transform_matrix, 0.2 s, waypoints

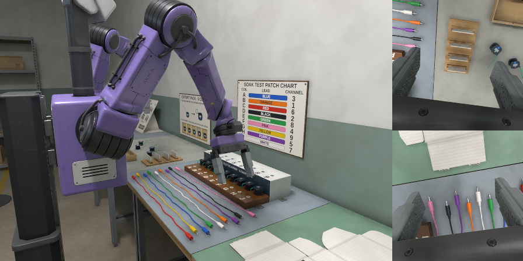R 424 -266 169, 2 -42 -91, -100 -4 0, 94. L 368 457 295, 0 0 -100, 1 100 0, 94. Base. Camera -32 -890 462, 45 87 -20, 89 -46 -1
right matrix: 0.030 -0.999 0.018 0.424 -0.905 -0.035 -0.424 -0.266 0.424 -0.003 -0.905 0.169; gripper: 0.094
left matrix: -1.000 0.007 -0.004 0.368 0.007 1.000 0.003 0.457 0.004 0.003 -1.000 0.295; gripper: 0.094
base: 0.000 0.000 0.000

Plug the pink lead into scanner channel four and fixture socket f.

right matrix: 0.030 -0.999 0.019 0.439 -0.882 -0.035 -0.469 -0.261 0.470 -0.003 -0.883 0.154
left matrix: -0.970 0.221 -0.102 0.387 0.208 0.970 0.127 0.431 0.127 0.102 -0.987 0.259
